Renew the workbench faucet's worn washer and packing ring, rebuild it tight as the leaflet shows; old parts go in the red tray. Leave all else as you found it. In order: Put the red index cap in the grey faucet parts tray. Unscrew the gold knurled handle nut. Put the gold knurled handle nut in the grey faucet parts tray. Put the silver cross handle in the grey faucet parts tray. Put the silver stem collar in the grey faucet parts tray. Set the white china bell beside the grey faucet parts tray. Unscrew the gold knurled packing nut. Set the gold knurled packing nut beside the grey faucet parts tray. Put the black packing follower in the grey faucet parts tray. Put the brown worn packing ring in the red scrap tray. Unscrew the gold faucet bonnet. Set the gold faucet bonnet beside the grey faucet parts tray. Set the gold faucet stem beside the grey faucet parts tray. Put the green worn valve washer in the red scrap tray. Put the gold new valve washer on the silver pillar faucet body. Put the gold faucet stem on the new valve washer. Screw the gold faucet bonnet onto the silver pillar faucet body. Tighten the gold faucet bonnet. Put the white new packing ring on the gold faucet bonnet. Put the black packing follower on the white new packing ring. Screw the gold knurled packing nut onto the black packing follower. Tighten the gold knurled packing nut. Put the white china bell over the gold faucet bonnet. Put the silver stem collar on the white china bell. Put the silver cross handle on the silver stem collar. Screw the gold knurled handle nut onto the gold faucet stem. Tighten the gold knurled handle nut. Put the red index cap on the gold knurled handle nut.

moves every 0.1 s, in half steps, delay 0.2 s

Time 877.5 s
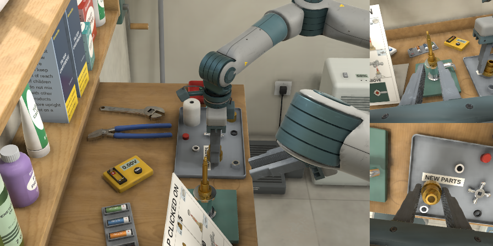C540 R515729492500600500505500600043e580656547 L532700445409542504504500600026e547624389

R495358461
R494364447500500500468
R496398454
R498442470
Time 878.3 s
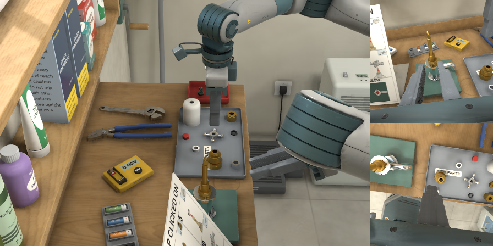C540 R513697483500600500505500600000e578638538 L532700444409542504504500600026e547625389

R504518504500500500540
R505540512500500500540
R506570523500500498540
R508590529500500500520
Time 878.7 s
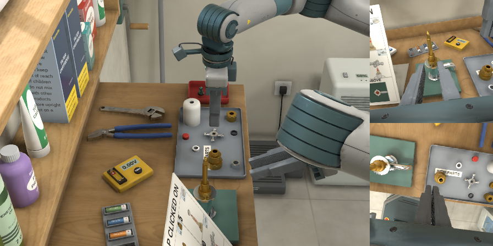C540 R513698483500600500505500600018e578638538 L532700444409542504504500600026e547625389

R510600529
R508598529
R508582525
R507564519
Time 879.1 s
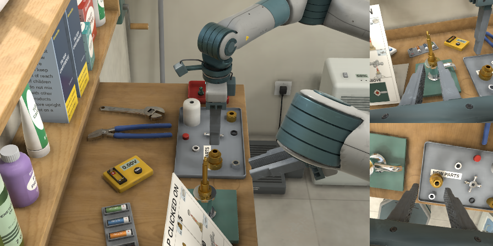C540 R514713488500600500505500600054e579645543 L532700445409542504504500600026e547625389

R505538510
hold
hold
hold
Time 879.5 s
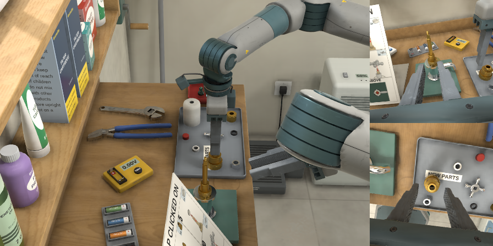C540 R515723491500600500505500600054e580652546 L532700445409542504504500600026e547625389

hold
R502514500
R502530500
R502552500
R502564498
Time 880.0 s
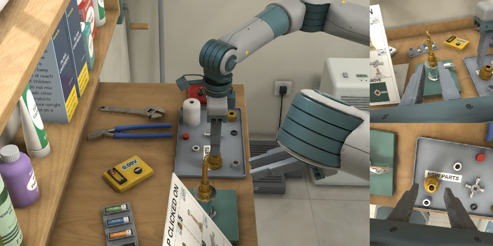C540 R515723491500600500505500600054e580653546 L532700445409542504504500600026e547625389

R502564498502500500500
R502556498
R502538498
R502522498
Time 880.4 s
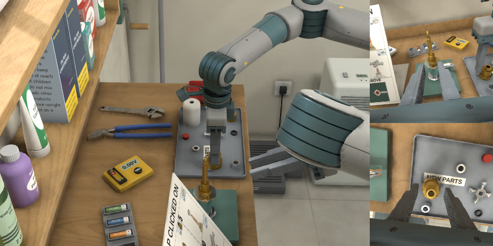C540 R515733491500600500505500600054e579658546 L532700445409542504504500600026e547625389

hold
R502504498
hold
R502498500500500500460
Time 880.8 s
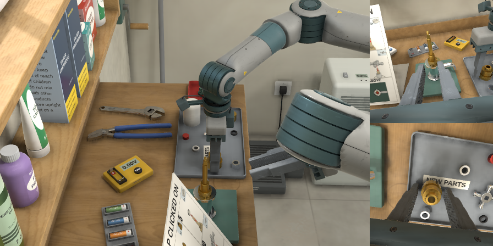C540 R515738491500600500505500600054e579661546 L532700445409542504504500600026e547625389

R502498500500500500460
R502498500500500500460
R502498498500500500490
R502498498500500500490
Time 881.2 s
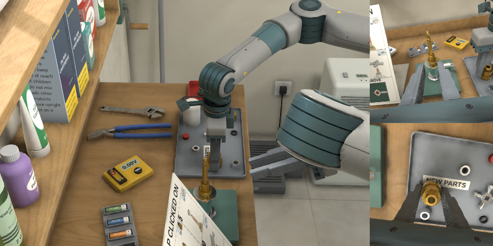C540 R515738491500600500504500600041e579661546 L532700445409542504504500600026e547625389

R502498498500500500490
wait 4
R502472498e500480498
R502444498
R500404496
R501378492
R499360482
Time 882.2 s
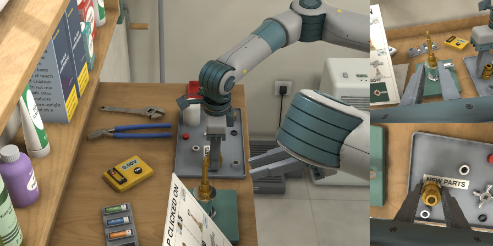C540 R515735491500600500504500600042e579659546 L532700445409542504504500600026e547625389

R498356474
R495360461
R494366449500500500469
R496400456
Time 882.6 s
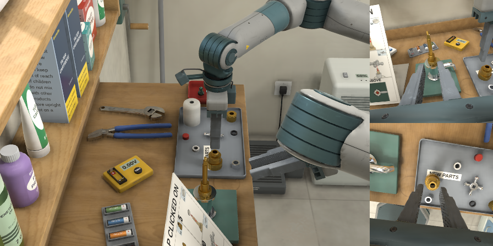C540 R514715489500600500505500600032e579648544 L532700445409542504504500600026e547624389

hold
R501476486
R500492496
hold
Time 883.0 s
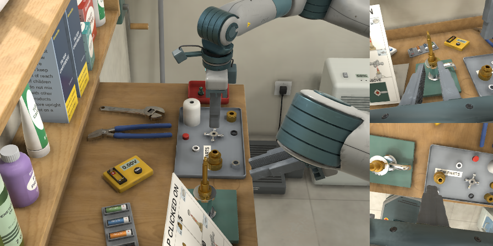C540 R513698482500600500504500600000e577639538 L532700444409542504504500600026e547625389

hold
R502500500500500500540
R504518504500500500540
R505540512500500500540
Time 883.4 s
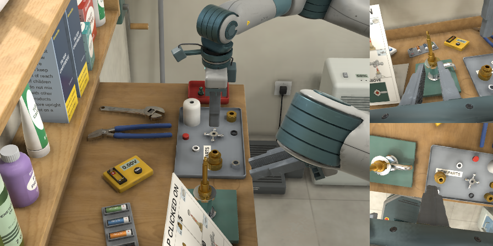C540 R513698482500600500505500600000e577639538 L532700445409542504504500600026e547625389

R506568521500500500517
R508588529
R508598531
R508598531
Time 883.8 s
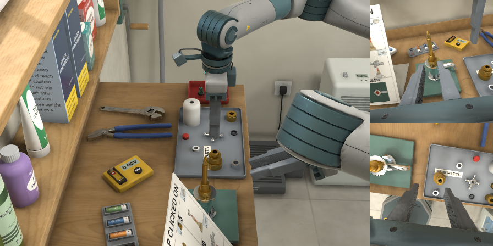C540 R513703484500600500505500600054e577642539 L532700444409542504504500600026e547625389

R508582525
R507562519
R505538510
hold
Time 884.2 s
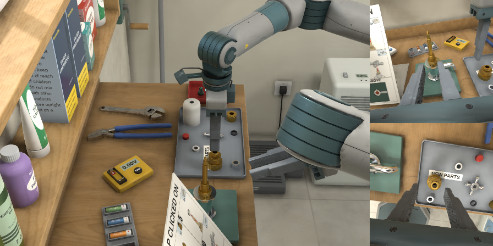C540 R514718489500600500505500600054e579650544 L532700445409542504504500600026e547625389

hold
hold
hold
R502498500500514500500
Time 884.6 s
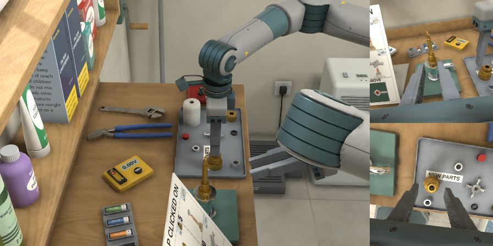C540 R515723490500600500504500600054e579653546 L532700445409542504504500600026e547624389

R502498500500528500500
R502498500500540500500
R502498498500546500500
R502498498500548500500
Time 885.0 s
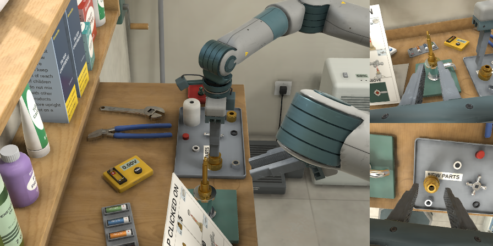C540 R515723490500600500513500599054e579653546 L532700445409542504504500600026e547625389

R502498498500548500500
R502498498500546500500e496494494
R502498498500546500500
R502496498500546500500
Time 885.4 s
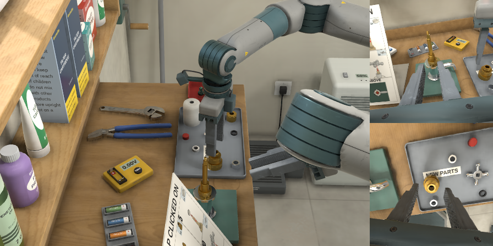C540 R515723490500600500538500592054e579653546 L532700445409542504504500600026e547625389

R502500500500548500500
R502512500502548500500
R502528500502544500500
R502550498500532500500
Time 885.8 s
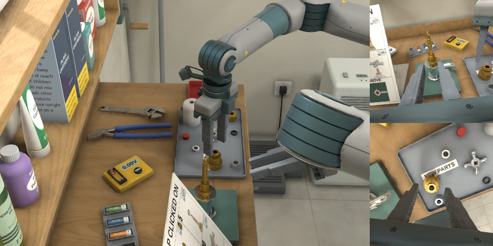C540 R515723490500600500561500579054e579652546 L532700445409542504504500600026e547625389

R502564498
R502566498
R502556500
R502538498
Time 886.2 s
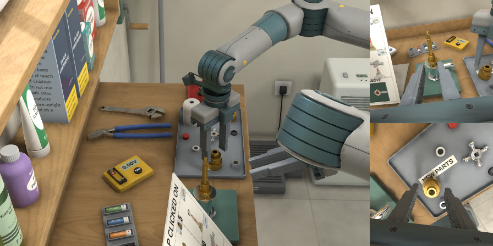C540 R515731490501600500573500568054e579655545 L532700445409542504504500600026e547625389

R502522498
R502510498
hold
hold
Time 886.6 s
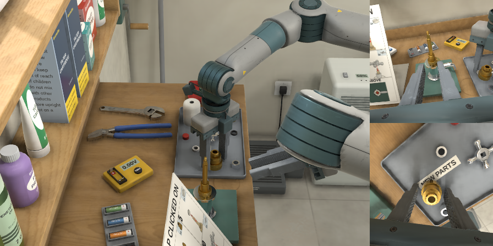C540 R515738490501600500574500568054e579660545 L532700445409542504504500600026e547625389

R502498498500500502460
R502498498500500502460
R502498498500500500460
R500498498500500500490
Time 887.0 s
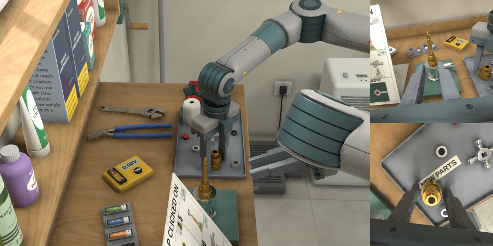C540 R515738490500600500574500568042e579660546 L532700445409542504504500600026e547625389

R500498498500500500490
R502498498500500500490
hold
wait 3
R502486498
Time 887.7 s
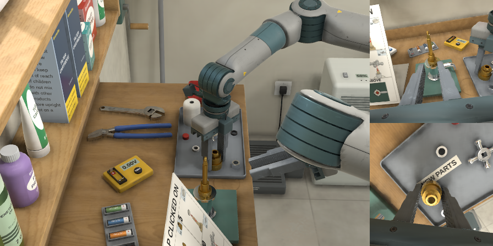C540 R515738490500600500574500568042e579660546 L532700445409542504504500600026e547625389

R502472498
R500452498
R502436500
R502424500
R502424498
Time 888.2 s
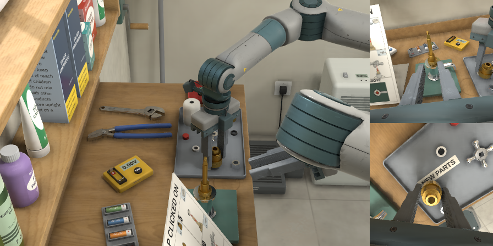C540 R515734490500600500574500568042e579658546 L532700445409542504504500600026e547625389

R502444498
R502466498
hold
hold
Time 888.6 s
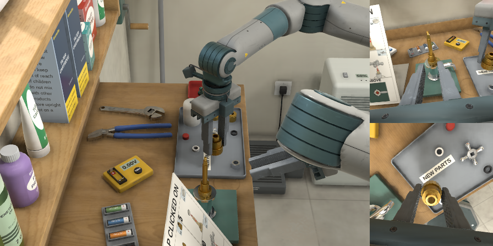C540 R515724490500600500574500568042e579653546 L532700445409542504504500600026e547625389

hold
hold
R502472496502492502500
R500444494502484502500
R499410488502476500500e499450484
